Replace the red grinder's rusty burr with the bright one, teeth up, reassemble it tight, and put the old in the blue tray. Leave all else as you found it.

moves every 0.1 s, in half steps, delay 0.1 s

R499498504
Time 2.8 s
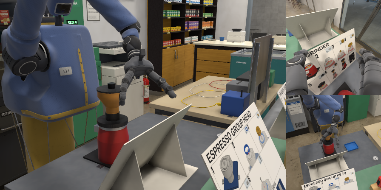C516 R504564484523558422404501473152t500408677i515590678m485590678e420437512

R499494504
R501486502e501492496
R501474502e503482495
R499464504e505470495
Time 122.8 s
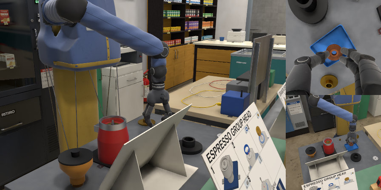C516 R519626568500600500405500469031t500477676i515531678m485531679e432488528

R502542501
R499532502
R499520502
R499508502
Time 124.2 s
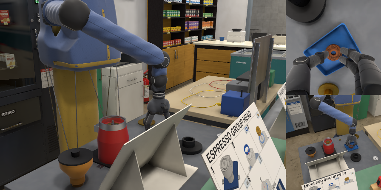C516 R519635567500600500405500469033t500474676i515529678m485529678e434495528

Rt500497500
hold
hold
R499480502
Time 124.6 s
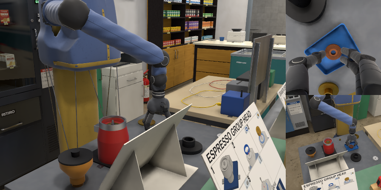C516 R519634567500600500405500469044t500466676i515532678m485532678e434495528

R505460503
R534452503
R565456505e550476524
R590472504
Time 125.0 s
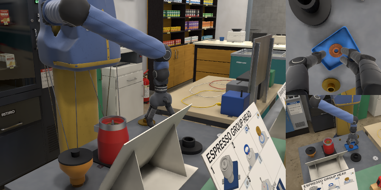C516 R524626568501600500405500469044t500466676i515532678m485532678e435491529

R607490504
R611500505
R613498504
R611498503
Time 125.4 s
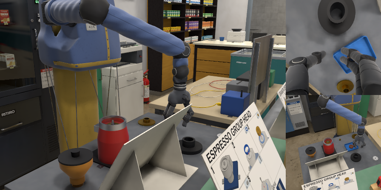C516 R550624568499600500405499469044t500466676i515532678m485532678e457491541

R611498505
R611498505498498499500
R611500503
R613500504
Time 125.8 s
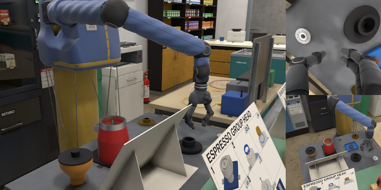C516 R574625568498600501405499468044t500466676i515532678m485532678e476495557

R611500503
R600506504
R584516504
R555520503
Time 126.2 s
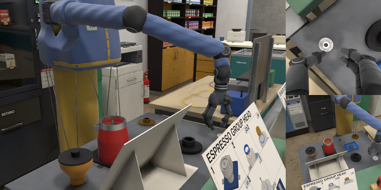C516 R596626569498600501405499468044t500466676i515532678m485532678e494503580

R527522501
R507514498
R499504502499498498500
hold
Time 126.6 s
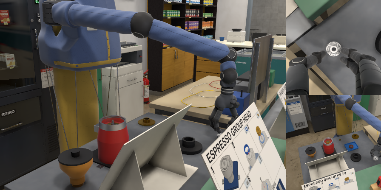C516 R600630569499600500405499468044t500466676i515532678m485532678e498507587

hold
hold
hold
hold
R494498500
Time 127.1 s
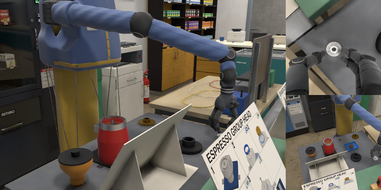C516 R600630569500600500405500467044t500466676i515532678m485532678e498506586

hold
R495498503
hold
hold
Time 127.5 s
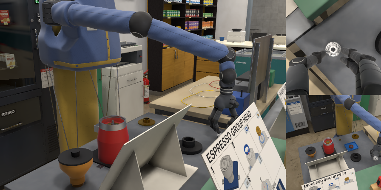C516 R600630569500600500405500467044t500466676i515532678m485532678e497506585

R501510498t500499500
R503522497t500504499i500496499m500497499
R502526501t500501500i500499500m500499500
R500518500t500507499i500495499m500495499
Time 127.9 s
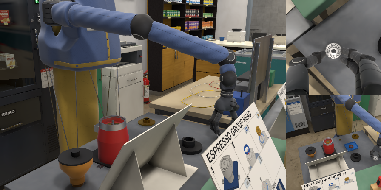C516 R600634568500600500405500467040t500468676i515530678m485531677e499510589

R498508501t500499501i500501501m500501501
hold
Rt500497501i500503501
Ri500501500
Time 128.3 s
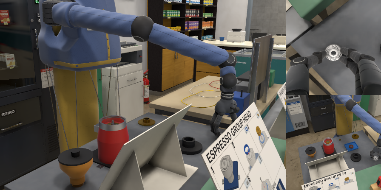C516 R601636568500600500405500467041t500467677i515531678m485531678e499511589

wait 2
Rt500505500i500495500m500495500
hold
Rt500505500i500495500m500495500
Rt500505500i500494500m500500499
Rt500505500i500499500m500501500
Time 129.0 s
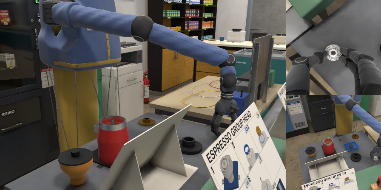C516 R600635568500600500405500467033t500472677i515528678m485528678e499511589

Rt500501500i500498500m500498500
Rt500517494i500486495m500485496
Rt500532484i500473489m500473490
Rt500543475i500463483m500464484
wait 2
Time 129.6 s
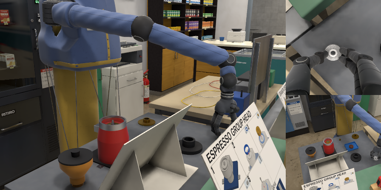C516 R601635568500600500405500467031t500473677i515527679m485528678e499511589

hold
hold
R495494503
R495486503
R492466500
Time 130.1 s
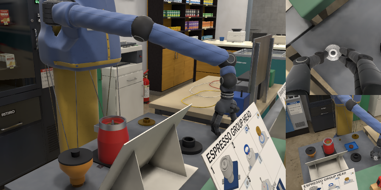C516 R600635568500600500406500467031t500474677i515527679m485528678e499511589

R483450495
R457442482500498500500
R430442475
R408446465502498501500
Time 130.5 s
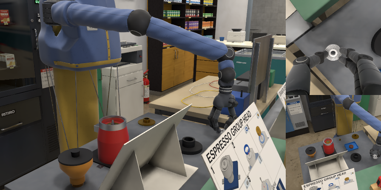C516 R596627566500600499406500467031t500474677i515527679m485528678e493502579

R396454462502496501500
R391456460502496501500e408454405
R391456460502496501500e407454415
R391456460501496502500e408458425
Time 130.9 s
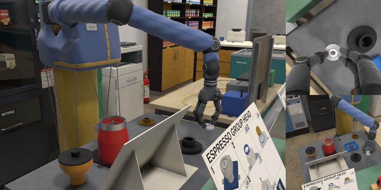C516 R572616557501600499407501464031t500474677i515527679m485528678e467487549

R391458458501496502500e408462434
R391460458501496502500
R391456458
R391456460501498502500
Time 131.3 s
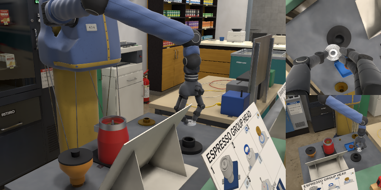C516 R548607548501600499408501461031t500474677i515527679m485528678e445478535

R393456459501496502500
R391458458501496502500
R391458458501496502500e399468466
R391458460501496502500
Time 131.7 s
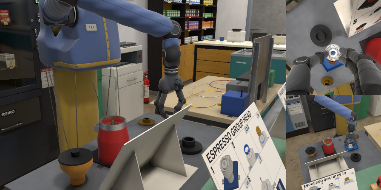C516 R528600539501600500409501459031t500474677i515527679m485528678e427472527

R393456461
R391458458499496502500
R389462458
R389468458501496502500e395486488
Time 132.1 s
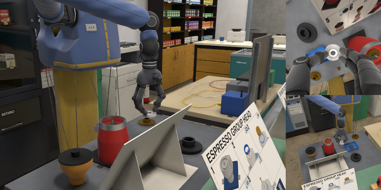C516 R501590529501600499410501456031t500474677i515527679m485528678e396465520

R389476458e396488493
R395484461499498502500e400496496
R402492465499496502500e407506498
R428504474e434512499
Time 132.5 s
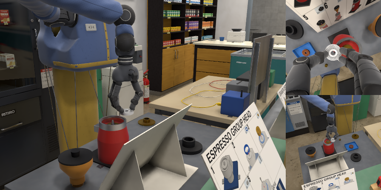C516 R478586520501600500411500454031t500474677i515527679m485528678e373463519

R457510484e465514499
R481508493e488510499
hold
hold
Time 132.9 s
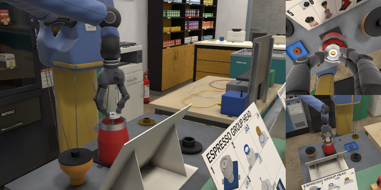C516 R469589516500600500412500453031t500474677i515527679m485528678e368465519

hold
R499496504
hold
hold
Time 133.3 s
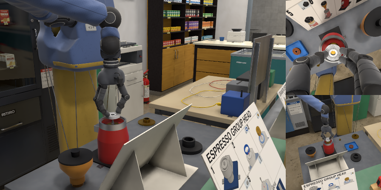C516 R469589516500600500412500453031t500474677i515527679m485528678e368465519

hold
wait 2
R503494503
hold
hold
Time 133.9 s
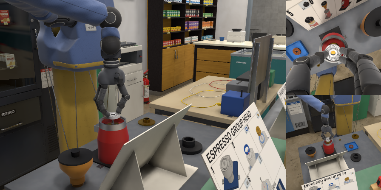C516 R469589516500600500412500453031t500474677i515527679m485528678e368465519

hold
R498510501
R498522501
R498520501
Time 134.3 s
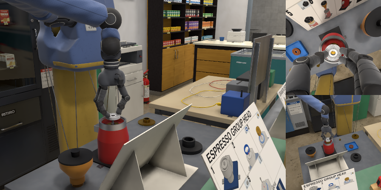C516 R469591516500600500412500453031t500474677i515527679m485528678e368465519

R499512504500498500500
R499510504
R501510504
R501508504
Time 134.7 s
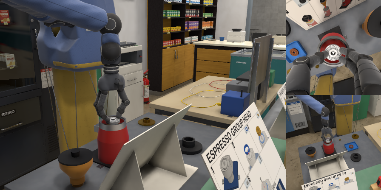C516 R469595516500600500412500453031t500474677i515527679m485528678e369468519

R499506502
R499506502
R501506504
R501502504
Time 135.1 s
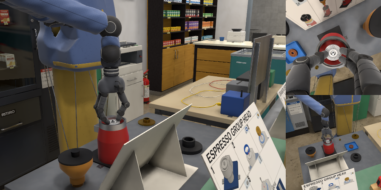C516 R469597516500600500412500453031t500474677i515527679m485528678e370469518

R501500504
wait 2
R499498504t500539479i500467485m500467486
R499496504t500522490i500481493m500481493
R499494504t500501498i500498498m500498498
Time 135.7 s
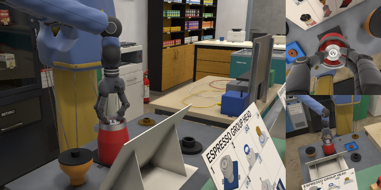C516 R469597516500600500412499452031t500474677i515527679m485528678e370469518

R501492504t500493500i500505499m500504500
R501490504t500492501m500505500
R501490502i500506500m500505500
R499494502t500497500i500502500m500502500
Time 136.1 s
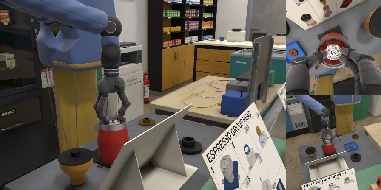C516 R469596516500600500412500452039t500469676i515530678m485530678e370469518

Rt500500499
Rt500501500
hold
R499494504
R501476504500498500500
R501458511500492500500e495478505
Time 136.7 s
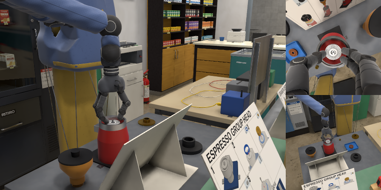C516 R469595516500600500412500452043t500467677i515533678m485532678e369468519

R500454546500478500500
R502462583500466500500
R506480609500462500500
R505500619500462500500e529490502
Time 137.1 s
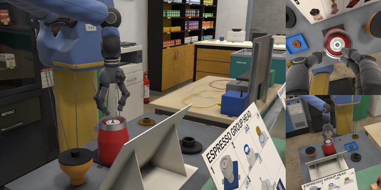C516 R469587528501600500423500437043t500467677i515533678m485532678e370463520

R502520621502460501500e537498500
R502536616502460501500e545516496
R502562600502460501500e552532493
R502582583502460501500e558546493
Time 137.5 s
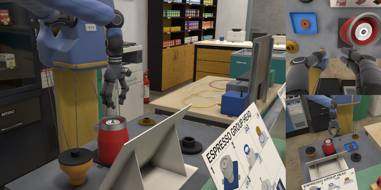C516 R470593553500600499445499417043t500467677i515533678m485532678e381464519

R501596573502462501500e556558492
R502598569501464498500
R500596560501466498500
R500588548501468498500
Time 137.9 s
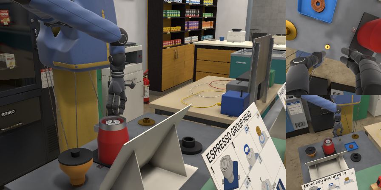C516 R471615569499600500471499404043t500467677i515533678m485532678e395477518

R500568531501476498500e518570496
R500544516501486498500e493562494
R498520508501494498500e483544495
hold
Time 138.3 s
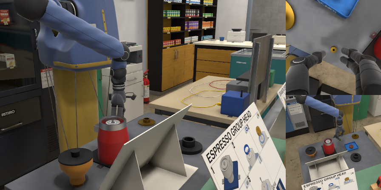C516 R471628574500600500486500401043t500467677i515533678m485532678e397489518

R499498502500500500500
hold
hold
hold
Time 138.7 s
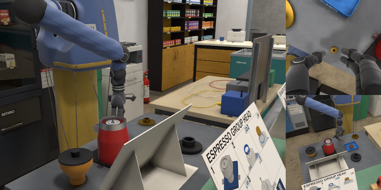C516 R471629574500600500486500401043t500467677i515533678m485532678e397489518

hold
hold
hold
R499498502
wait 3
R499512502t500503499i500499500m500498500
R501526502t500509498i500494499m500494499
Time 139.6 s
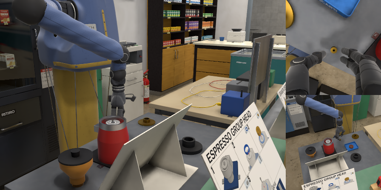C516 R471629574500600500486500401043t500467677i515533678m485532678e397490517

R501532502t500504499i500498500m500498500
R499528502t500498500
R499522504t500495501
R501514502
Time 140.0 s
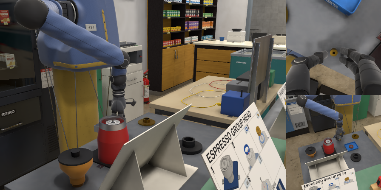C516 R471635574499600500486500401036t500471676i515530678m485529678e398494518

R501506502
R499500504m500501500
hold
hold
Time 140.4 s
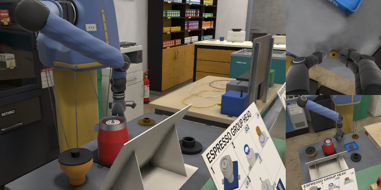C516 R471638574500600500486500401040t500468676i515530678m485530678e398496518

hold
R499498502500498500500t500504500i500496500m500496500
hold
Rt500504500i500496500m500496500
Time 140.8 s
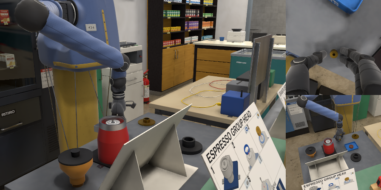C516 R471638574500600500487500401034t500471676i515528678m485528678e398496518

Rt500504500i500496500m500496500
Rt500504500i500496500m500496500
R501496502500502500500t500504500i500496500m500496500
Rt500504500i500496500m500496500
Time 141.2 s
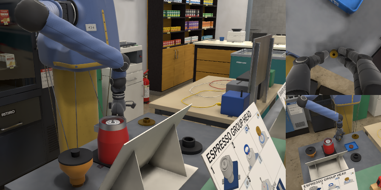C516 R471638574500600500487500401025t500475676i515523678m485523678e398496518

Rt500504500i500496500m500496500
Rt500504500i500496500m500496500
Rt500504500i500496500m500496500
Rt500504500i500496500m500496500
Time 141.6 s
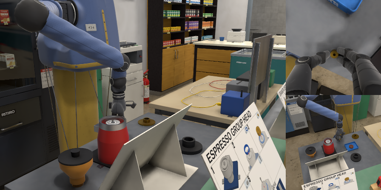C516 R471638574500600500486500401016t500480677i515519678m485519678e398496518

Rt500499500i500501500m500496500
Rt500508497i500494498m500495498
Rt500524488i500482492m500483492
Rt500532483i500476489m500477489
Rt500529485
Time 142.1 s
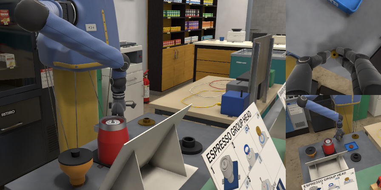C516 R471638574500600500486500401012t500482676i515518678m485516677e398496518

R499492502i500476490
R499484502t500527486i500475489
R500468500
R501450496
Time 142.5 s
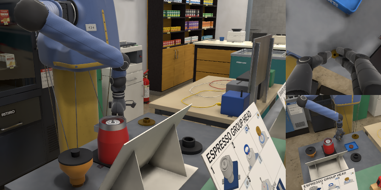C516 R471636574500600500486500401010t500484675i515518677m485516677e397494517

R501426480498504499500e473450499
R499406465t500529485i500474488m500477490e459434497
R499396450500504500500t500533482i500471486m500474488e444432499
R499394442501506502500t500536479i500468484m500471486e442434501
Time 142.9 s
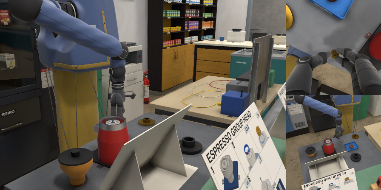C516 R471618568501600500484500401010t500484675i515518677m485516677e389480517

R498400437501506502500t500537477i500466482m500469484e445440506
R499398434499506502500
R500410423
R499424411499504502500
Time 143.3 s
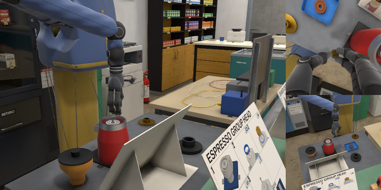C516 R470597553500600500480500402010t500484675i515518677m485515677e376468518

R497450396499506502500
R497472389498506499500
R498488392498506499500e481500501
R499498404498504501500e490498499
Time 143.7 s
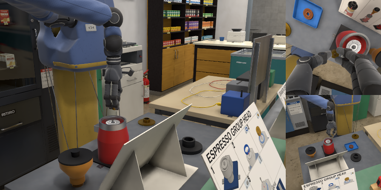C516 R470588533500600501477501403009t500484675i515518677m485515677e369466519

R499506434498502501500
R498514462498502501500
R498508485
hold
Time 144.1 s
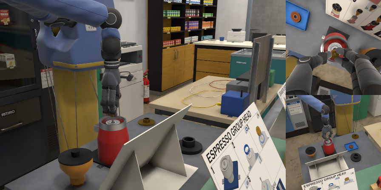C516 R469590517499600501474501403009t500484674i515518677m485515677e368467519

R501496504
hold
hold
hold
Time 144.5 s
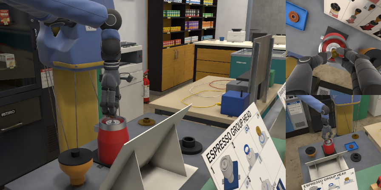C516 R469590517500600500474500403009t500484674i515518677m485515677e368467519

hold
hold
R501496504
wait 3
R498508506
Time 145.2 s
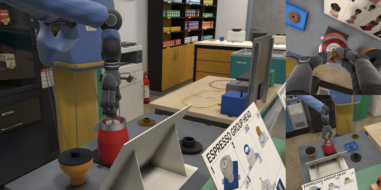C516 R469590517500600500474500403009t500484674i515518677m485515677e369467519

R498518508500502500500
R498514506500508500500t500536478i500465481
R501506502498516499500
R501504502498526499500
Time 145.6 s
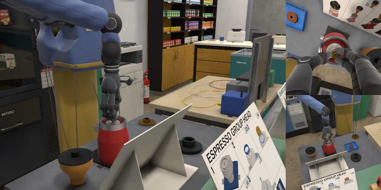C516 R469594517500600500468500405009t500484675i515518677m485515677e369469518

R501504502500534500500
R501504502501540498500
R501504502500544500500e501510498
R501502502500546500500
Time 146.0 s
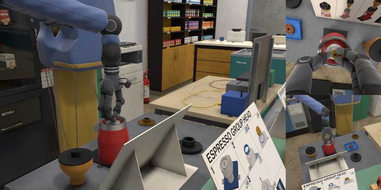C516 R469596517500600500442500418010t500484675i515517677m485515677e369471518

R503500503500544500500
R501500502500542500500
R501500502500536500500
R501500502500520500500
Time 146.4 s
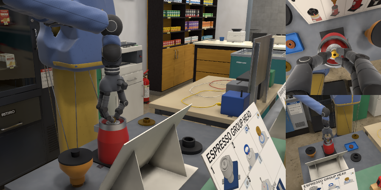C516 R470596517499600500420499440009t500484675i515517677m485515677e369473518

R501500502501506498500
hold
hold
R501498502500540500500e498506499
